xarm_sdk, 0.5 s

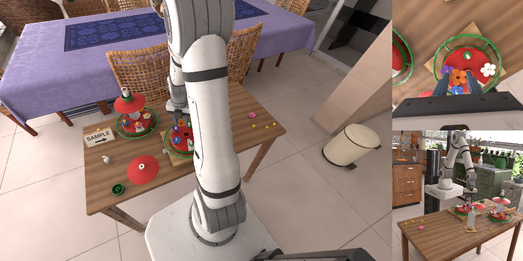R 476 -99 130, 1 1 -100, -65 -76 -1, 39. Base. Head -31 52. Camera -12 111 740, 53 -32 -79, -51 -86 0
arm.set_servo_cartesian([475.8, -98.8, 130.0, -179.4, -0.1, -40.7])
arm.set_gripper_position(301)
base.move(0.0, 0.0, 0.0)
head.move(-30.9, 51.9)

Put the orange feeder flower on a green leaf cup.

arm.set_servo_cartesian([483.6, -143.3, 126.0, -179.6, -0.3, -42.8])
arm.set_gripper_position(225)
base.move(0.2, 0.0, 0.0)
head.move(-30.8, 52.0)
